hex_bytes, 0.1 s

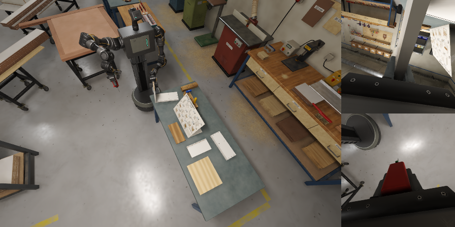R -496 1079 914, 0 100 1, 33 1 -94, 42. L -150 1430 1082, 15 1 -99, 99 -1 15, 16. Base. Camera 1575, 3 88 48, 100 -4 0

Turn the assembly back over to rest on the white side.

800800800800800800B4E81E7FE7FF800800800FFF800800800
